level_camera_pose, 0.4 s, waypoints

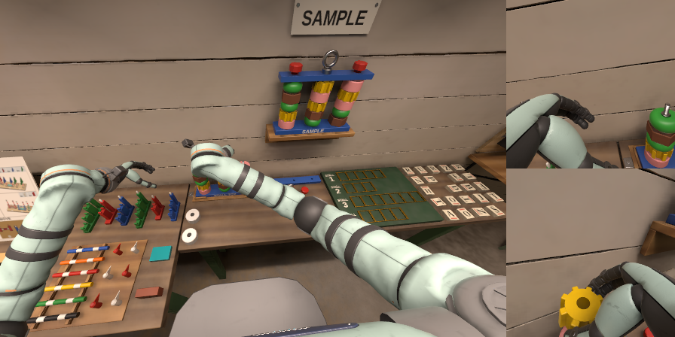R -117 423 434, -40 82 41, 70 -1 72, 45, tips 13 8 105, 18 68 105, 4 61 105. L -325 423 346, 51 82 26, 45 0 -89, 60, tips 13 -3 105, 18 -76 106, 4 -76 105. Base. Head -6 46. Camera 633, 0 74 67, 100 -1 0
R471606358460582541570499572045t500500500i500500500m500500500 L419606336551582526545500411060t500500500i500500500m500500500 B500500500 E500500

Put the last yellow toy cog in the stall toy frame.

R471615359459582540569499572030t501523497i500486498m500492498 L419606336551582526545500411061
